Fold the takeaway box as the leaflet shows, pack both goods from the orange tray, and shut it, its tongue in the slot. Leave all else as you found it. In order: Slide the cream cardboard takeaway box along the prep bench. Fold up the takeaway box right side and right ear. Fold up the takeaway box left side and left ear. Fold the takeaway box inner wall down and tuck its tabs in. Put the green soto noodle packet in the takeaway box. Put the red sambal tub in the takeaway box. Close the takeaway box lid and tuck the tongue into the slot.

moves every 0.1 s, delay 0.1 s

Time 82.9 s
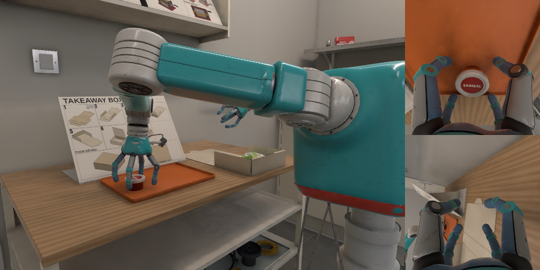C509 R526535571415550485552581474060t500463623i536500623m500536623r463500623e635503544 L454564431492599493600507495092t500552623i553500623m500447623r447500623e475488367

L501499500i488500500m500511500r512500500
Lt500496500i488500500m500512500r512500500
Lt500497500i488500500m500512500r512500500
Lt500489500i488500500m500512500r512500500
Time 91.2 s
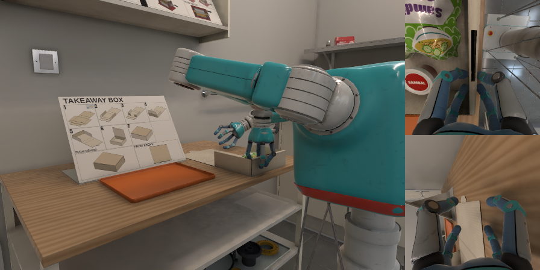C509 R523560568416550481553571453070t500458623i541500623m500541623r459500623e628518540 L551562467500600500600500495020t500516624i518500623m500482624r483500624e493485430

L508499491t500498499i499500500m500502499r503500499
L510499489t500491496i492500495m500510494r510500495
L510499489t500486493i483500490m500518489r517500490
L509499490t500489495i486500493m500515492r514500493
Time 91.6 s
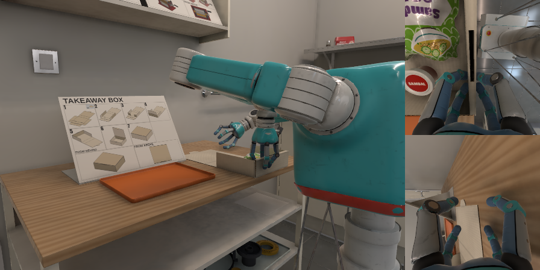C509 R523560568416550481553571453070t500458623i541500623m500541623r459500623e628518540 L554562464500600500600500495017t500514623i516500623m500484624r485500623e494485430

L509499490t500492496r512500494
L510498490
L509498490
L508500491501500502500
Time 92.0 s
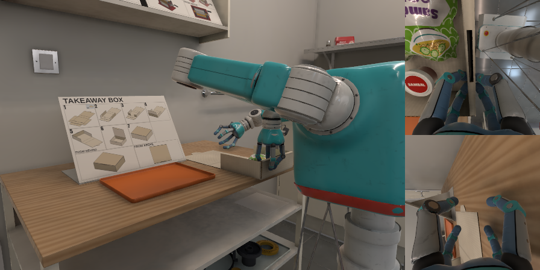C509 R523560568416550481553571453070t500458623i541500623m500541623r459500623e628518540 L558562460500600500600500495013t500512623i515500622m500486622r487500622e495485432

L507501492503500503500
L506502494504501504500
R501499498 L504504495506500505500t500491495i485500493m500515493r513500493
R504499491 L503504496507500506500t500490494i484500491m500517491r515500491
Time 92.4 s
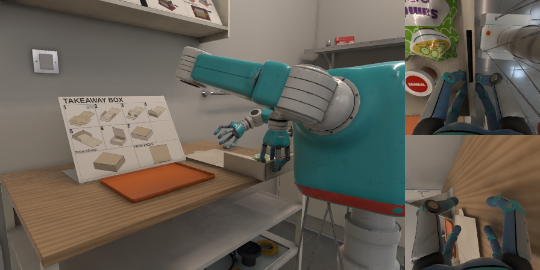C509 R523560568416550481553571453070t500458623i541500623m500541623r459500623e628518540 L560562457496600504600504494013t500512623i515500622m500486622r487500622e497484434

R507499484 L503504497506500506500t500488493i482500490m500518490r517500490
R509498480500501500500 L502503498503500504500
R509499478 Lm500519490
R508500478499501500500 Li481500489m501519489r517500490
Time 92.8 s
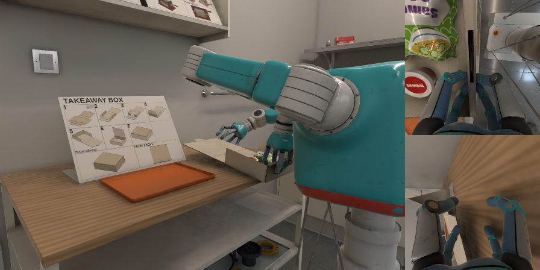C509 R525560562415550482552571453070t500458623i541500623m500541623r459500623e635517543 L561564456489599512599512495012t500512622i514500622m500486622r488500622e501483437

R505500478
R497499481
R491499485r497500500
R488499486
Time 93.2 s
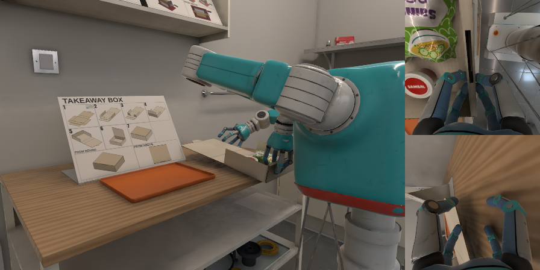C509 R526561554415550483551571451070t500458623i541500623m500541623r463500623e640515545 L561564456489599512599512496011t500512622i515500622m500487622r487500622e501483437

R488500487r493500501 L500501500500501500500
R492499491500500499500 Lt500488493m501517490r519500489
Rr499500500 L500500500
hold
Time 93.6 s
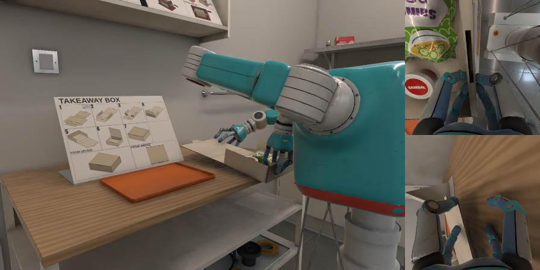C509 R522561549415550482552570451070t500458623i541500623m500541623r457500623e636514544 L561564456489599512599512496011t500512622i514500622m500487622r487500622e501483437

hold
hold
R500498500
R497497498
R490495494
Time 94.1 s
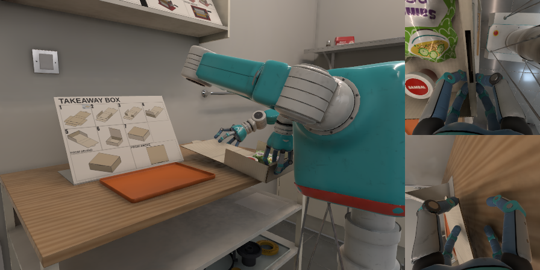C509 R522561549416551482552570451070t500458623i541500623m500541623r458500623e636513544 L561564456489599512599512496011t500512622i514500622m500487622r487500622e501483437

R486494491
R485494491
R489495494
R495497496
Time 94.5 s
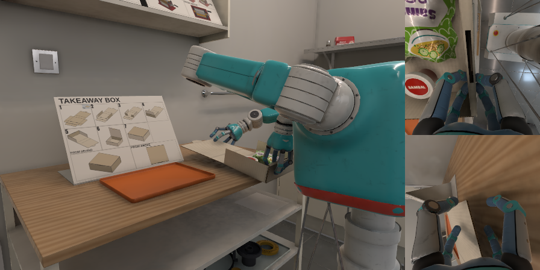C509 R516559546416550482552570452070t500458623i541500623m500541623r458500623e631512542 L561564456489599512599512496011t500512622i514500622m500487622r487500622e501483437

hold
hold
R499497498t500504500i496500500m500496500r504500500
R497496496t500512500i488500500m500488500r512500500
Rt500512500r512500500 Lm501516491r518500490
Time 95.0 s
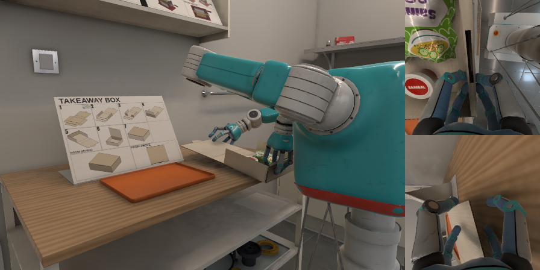C509 R516559546416551482552570451069t500459623i541500623m500541623r459500623e630512542 L561564456489599512599512496011t500512622i514500622m500487622r487500622e501483437

Rt500512500i488500500m500488500r512500500
Rt500512500i488500500m500488500r512500500
Rt500512500i488500500m500488500r512500500
Rt500512500i488500500m500488500r512500500
